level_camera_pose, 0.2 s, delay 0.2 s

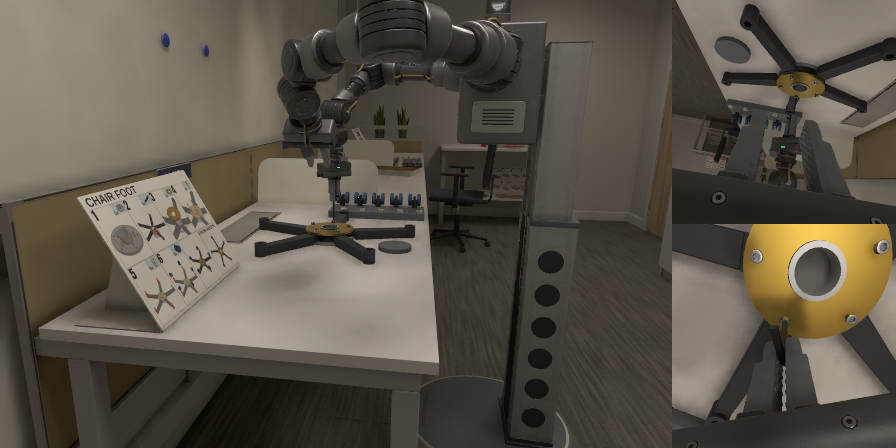R -5 298 1611, 0 100 -1, -83 0 -56, 5. L -40 123 1140, 17 71 69, -97 0 24, 30. Base. Camera 429, 0 24 97, 100 0 0
R499575653500600499417500444005 L490531535517571569403500524030 B500500500

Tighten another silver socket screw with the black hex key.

R499575653500600499417500444000
